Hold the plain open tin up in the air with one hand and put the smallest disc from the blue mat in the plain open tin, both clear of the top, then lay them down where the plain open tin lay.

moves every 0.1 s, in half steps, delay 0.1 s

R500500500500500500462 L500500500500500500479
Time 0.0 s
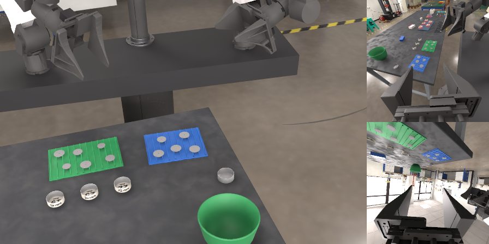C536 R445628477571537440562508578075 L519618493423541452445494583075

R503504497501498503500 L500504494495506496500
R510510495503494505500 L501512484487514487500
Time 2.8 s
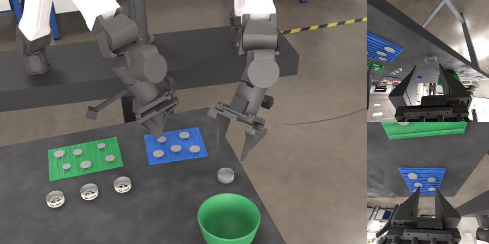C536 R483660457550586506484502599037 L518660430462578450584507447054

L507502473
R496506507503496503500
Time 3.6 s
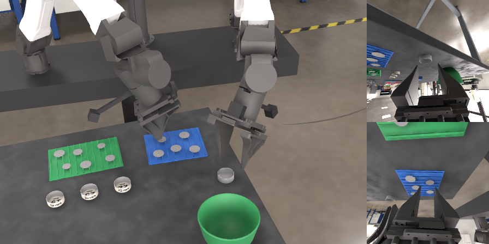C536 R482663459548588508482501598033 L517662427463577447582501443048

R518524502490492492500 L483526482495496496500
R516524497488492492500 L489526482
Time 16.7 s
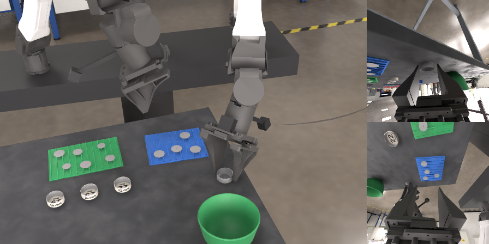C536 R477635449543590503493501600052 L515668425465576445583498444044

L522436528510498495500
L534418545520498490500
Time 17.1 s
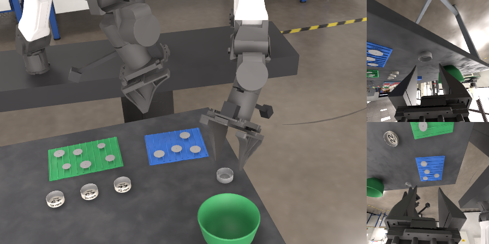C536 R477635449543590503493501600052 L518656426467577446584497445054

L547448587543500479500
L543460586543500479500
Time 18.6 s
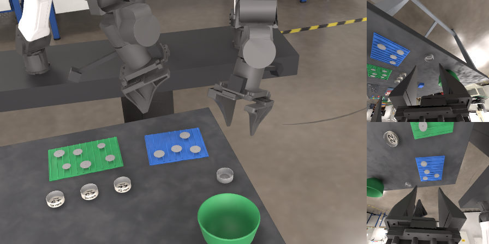C536 R477635449543590503493501600052 L524647438476590465584501445054

hold
hold
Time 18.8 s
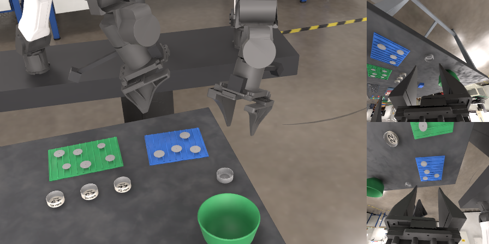C536 R477635449543590503493501600052 L524647438476590465584501445054

hold
hold
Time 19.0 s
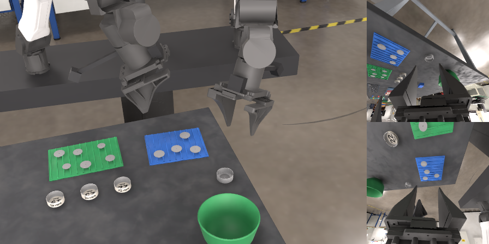C536 R477635449543590503493501600052 L524647438476590465584501445054

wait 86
R497502501
hold
hold
hold
hold
hold
hold
hold
hold
hold
hold
hold
hold
hold
hold
hold
hold
hold
hold
hold
hold
hold
hold
hold
hold
hold
hold
hold
hold
hold
hold
hold
hold
hold
hold
hold
hold
hold
hold
hold
hold
hold
hold
hold
hold
hold
hold
hold
hold
hold
hold
done
